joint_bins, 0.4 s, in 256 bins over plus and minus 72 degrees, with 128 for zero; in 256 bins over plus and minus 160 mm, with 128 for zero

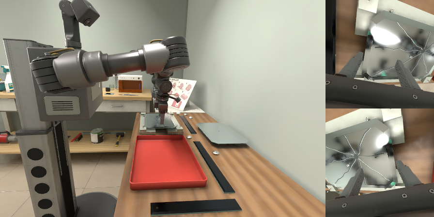R joints 103 7 -104 103 -61 6 13, 471 25 81, 2 25 -97, -9 -96 -25, 72. L joints 114 43 -124 112 -54 17 -26, 492 256 81, -2 -26 -97, -8 -96 26, 72. Torso joints 668. Base. Camera 293 -803 366, 21 94 -26, 98 -21 4

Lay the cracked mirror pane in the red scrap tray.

122 127 125 126 130 123 125 167 121 127 127 126 131 122 126 167 128 128 128 128
